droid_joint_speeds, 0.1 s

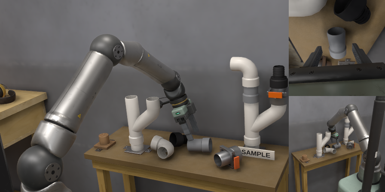R joints 10 44 3 81 -26 52 -91, 651 -161 837, 5 -32 -95, 99 14 0, 74. Torso joints 431. Base. Camera -580 -723 1431, 81 50 -30, 49 -86 -11

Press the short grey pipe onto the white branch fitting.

[0.00, 0.02, 0.00, -0.01, 0.00, -0.01, 0.01, 0.33, 0.000, 0.000, 0.000, 0.00]
